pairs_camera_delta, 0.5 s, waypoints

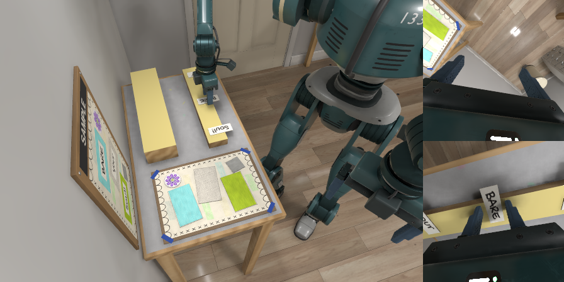R -13 -163 979, 3 61 79, 28 76 -59, 45. L 270 128 474, 2 60 80, 74 52 -42, 110. Base. Camera 728, -2 -60 -80

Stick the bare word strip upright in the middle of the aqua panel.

R: position x=+0 y=+4 z=+6 rotation rx=-0.1 ry=+0.2 rz=-0.2 grip=-23 | L: position x=+0 y=+0 z=+0 | base forward=+0 left=+0 turn_left=+0.0
